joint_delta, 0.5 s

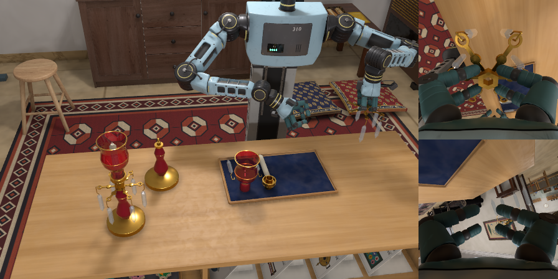R joints 50 43 -77 123 -126 31 115, 400 70 173, 25 84 -48, -84 44 32, 22, tips 19 -19 108, 19 19 108, -19 19 109, -19 -19 109. L joints 57 66 -47 122 -95 108 41, 397 278 230, -1 1 -100, 99 -16 -1, 21, tips 19 19 109, 19 -19 109, -19 -19 109, -19 19 109. Torso joints 664. Base. Camera 1699 -316 1118, -78 0 -62, 0 100 1

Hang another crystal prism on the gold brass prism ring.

R583722529564745762536498t500501500i500500501m500500501r500500501 L513502488497507498698485t500492494i501512491m501512491r501487491 B500500500
